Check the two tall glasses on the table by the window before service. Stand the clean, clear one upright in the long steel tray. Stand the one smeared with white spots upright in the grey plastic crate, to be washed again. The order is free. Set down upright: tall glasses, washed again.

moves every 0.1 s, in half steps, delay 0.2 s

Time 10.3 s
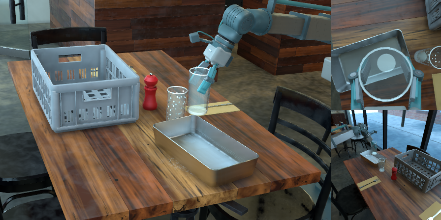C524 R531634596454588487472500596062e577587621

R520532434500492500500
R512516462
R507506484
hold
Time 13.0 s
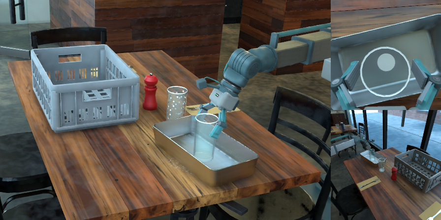C524 R537660581455588484465500594096e581611607

R486436585500510500500
R473462608498514500500
R469476618498516500500
R468484624500518502500
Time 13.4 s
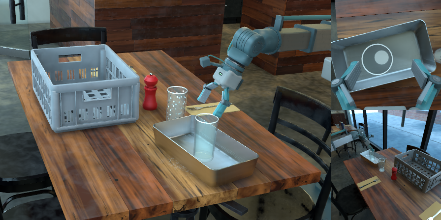C524 R538646589454588485468500595096e583599613

R468492624500518502500
R466500624500518502500
R468508622500518502500
R469518618500518502500
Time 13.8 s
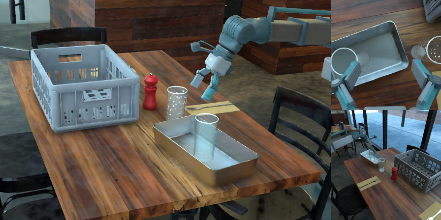C524 R532642609453587489477500597096e580596630

R471526609500516502500
R477528589500512500500
R482524565500510500500
R490514537
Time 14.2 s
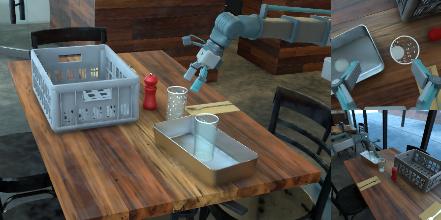C524 R527645630451587493487500599096e576598645

hold
hold
hold
R494514499
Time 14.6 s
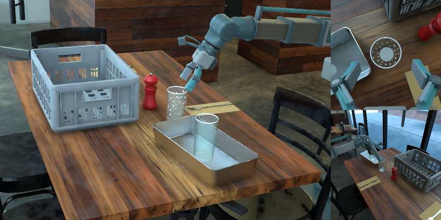C524 R524648638451587495492501600096e575601652

R487528499
R479546498
R473556498
R471560498
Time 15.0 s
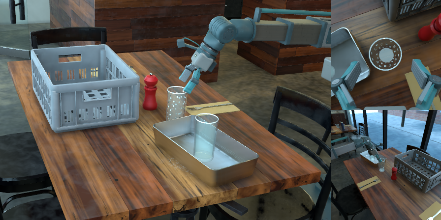C524 R523650638451587495492500600096e574603652

R473558498
R479548498
R484536500
R492522500
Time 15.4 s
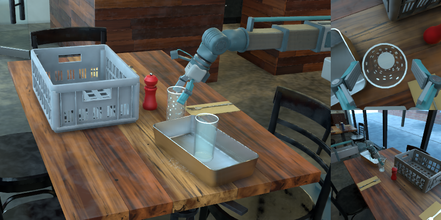C524 R518661638451587496492500600096e569611651

R496510499
hold
hold
hold
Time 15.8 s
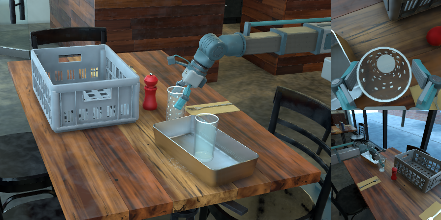C524 R517664638451587496492500600096e567615651

hold
R500500500500500500460
R500500500500500500460
R500500500500500500460
R500500500500500500460
R500500500500500500467
hold
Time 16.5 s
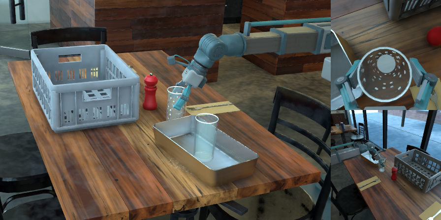C524 R517664638451587496492500600082e567615651

R500496500
R498476500
R497448503
R491412504
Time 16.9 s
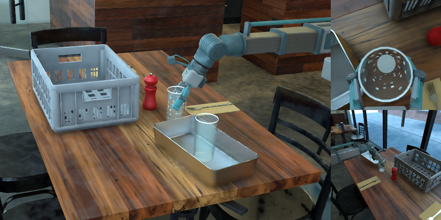C524 R517664638451587496492500600066e567615651

R485386507500502500500
R474372510
R466368514500504500500
R455372520500506500500
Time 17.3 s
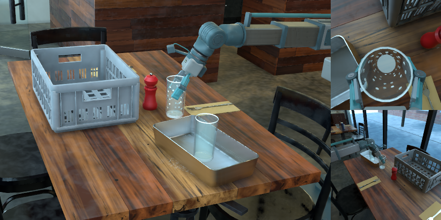C524 R515652638451587496492500600066e566604651

R446376524
R435384529502506500500
R425392531500508502500
R410408536500510502500
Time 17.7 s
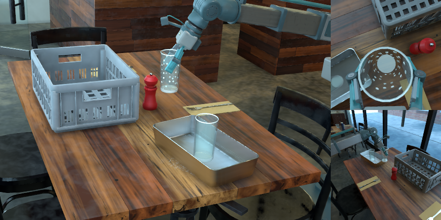C524 R508630641451587497495501600066e559585653

R397424543500510502500
R386450548500510500500
R380470549500510500500
R376492552500510500500
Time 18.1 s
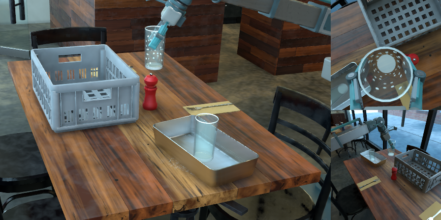C524 R494613647450587500500500600066e545570656

R376506552500510502500
R376520552500508500500
R376528552500508500500
R378534550500508500500
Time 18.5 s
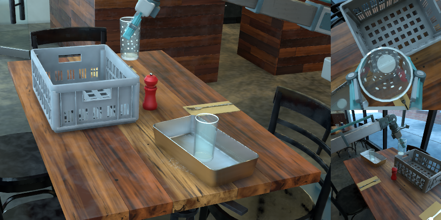C524 R473610656451587503506500600066e524567662

R380536549500508502500
R386542548500508502500
R393544544500508502500
R412538538500506500500
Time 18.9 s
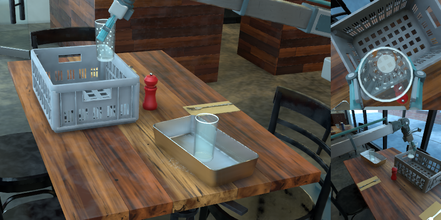C524 R454615664451587505510500600066e503571668

R435530529500504500500
R463518516
hold
hold
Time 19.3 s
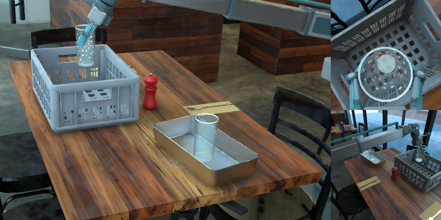C524 R435623671451587507514500599066e487578672

hold
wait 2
R500518500
R500540500
R500574500
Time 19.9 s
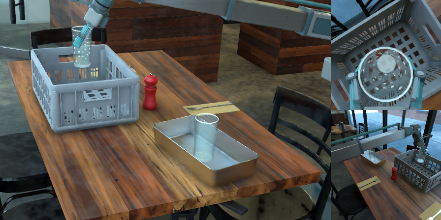C524 R433624672451587507515500599066e485579673

R500596500
R502610500
R502614500
R502604500
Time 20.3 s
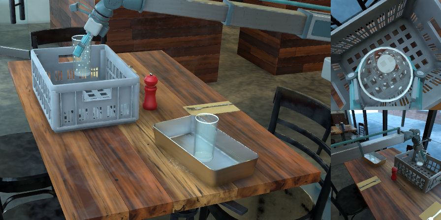C524 R433635672451587507515500599066e485588673

R502590500
R500568500
R500550500
R500534500
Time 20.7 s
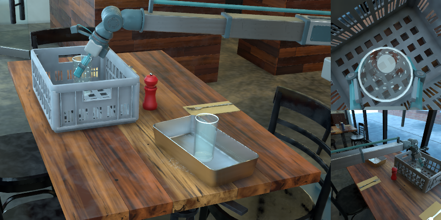C524 R433653672451587507515500599066e485605673

R502524500
hold
hold
hold
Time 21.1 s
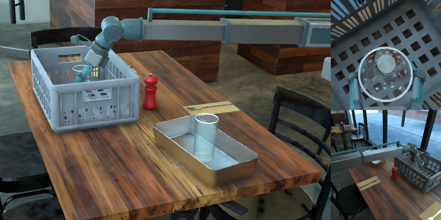C524 R433661672451587507515500599066e485612673

R500502500500500500530
hold
R500500500
R500494500
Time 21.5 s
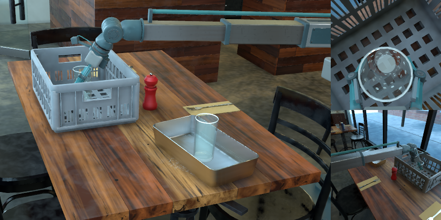C524 R433661672451587507514500599068e485612673

R504478499
R510460498
R518434496
R526414496
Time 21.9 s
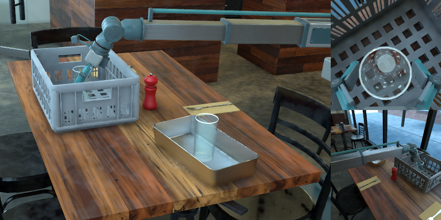C524 R433660672451587507514500599096e485612673

R532398495
R538394496
R544400494
R546412494
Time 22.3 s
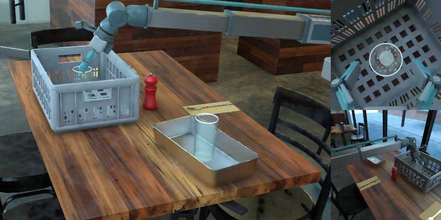C524 R437645671451587507514500599096e489600673

R539428493
R529448494
R516470497
hold
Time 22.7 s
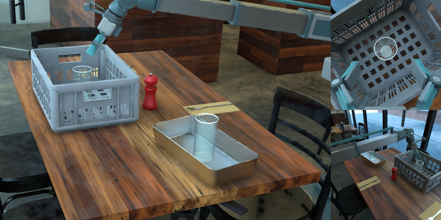C524 R445630671451587507514500599096e496586672

R502498500
hold
hold
hold
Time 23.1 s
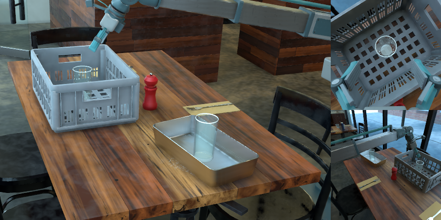C524 R446627670451587507514500599096e498582671

hold
hold
hold
hold
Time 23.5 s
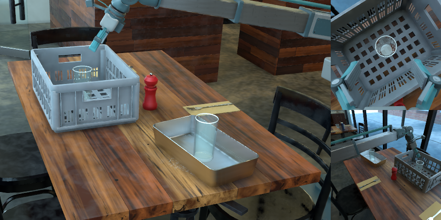C524 R446627670451587507514500599096e498582671

hold
